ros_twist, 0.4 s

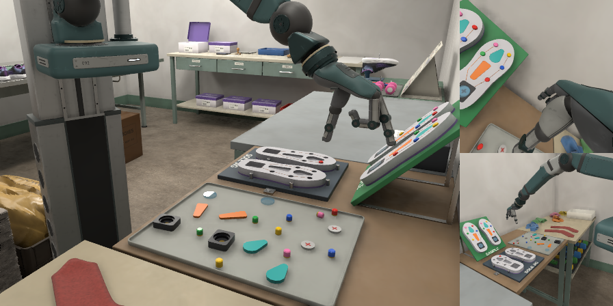R 799 231 185, 12 3 -99, 95 28 12, 69, tips 15 -10 124, 15 104 124, 7 43 74. Camera 1171 -352 388, -74 58 -34, 62 79 0

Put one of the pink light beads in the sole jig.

twist: {linear: {x: 0.001, y: 0.002, z: -0.089}, angular: {x: 0.00, y: 0.00, z: 0.00}}
gripper: {position: 0.069}
thumb: {thumb_x: 0.000, thumb_y: 0.000, thumb_z: 0.000}
index: {index_x: 0.000, index_y: 0.000, index_z: 0.000}
middle: {middle_x: 0.000, middle_y: 0.000, middle_z: 0.000}
